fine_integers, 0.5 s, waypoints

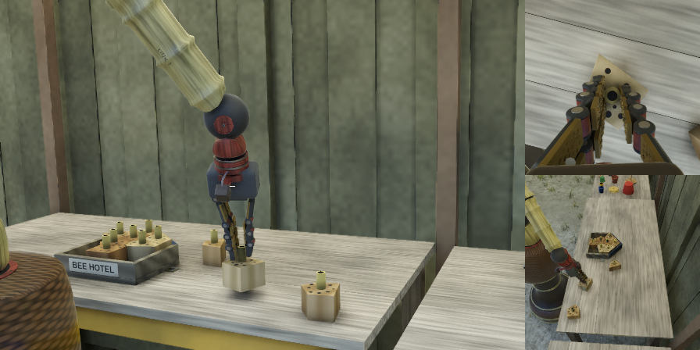R 383 -370 102, 31 3 -95, 9 -100 0, 16. Camera -735 -701 416, 96 24 -15, 24 -97 -3
38346,-36950,10211,-30843,-1378,-4983,1561

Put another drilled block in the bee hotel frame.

40965,-27423,14626,-31095,5552,-5046,36
